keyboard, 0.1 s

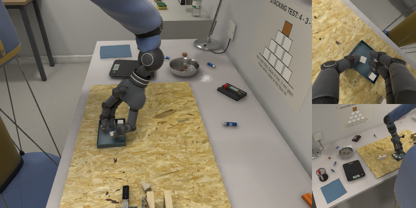R -139 551 610, -48 86 -19, -64 -19 74, 26, tips 0 -25 176, 15 24 178, -15 23 178. Base. Camera 613, 0 60 80, 100 0 0

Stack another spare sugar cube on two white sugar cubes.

> f6 x10 middle 0 -1 0
